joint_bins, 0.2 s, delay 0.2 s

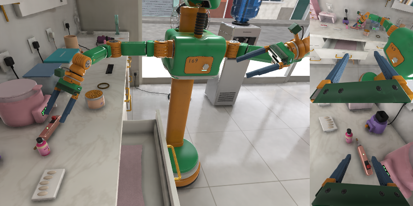R joints 97 99 -96 73 -104 48 6, 353 -611 872, 53 -44 -72, -51 -85 15, 66. L joints 89 52 -55 81 -37 91 -36, 348 85 1060, -15 -89 -43, -97 3 26, 80. Torso joints 681. Camera 900 -309 1287, -82 11 -56, 11 99 4

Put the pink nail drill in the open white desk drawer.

118 110 116 99 150 108 118 209 128 128 128 128 128 128 128 255 128
